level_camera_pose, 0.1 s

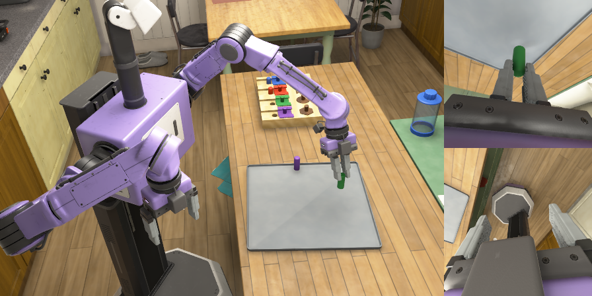R -163 742 677, 0 100 0, -77 0 -63, 94. L 287 942 1025, 12 94 -33, 95 -1 32, 19. Base. Camera 1082, -5 62 78, 100 8 0
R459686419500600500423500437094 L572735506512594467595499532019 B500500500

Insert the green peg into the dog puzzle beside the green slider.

L567735523511594468595500532000
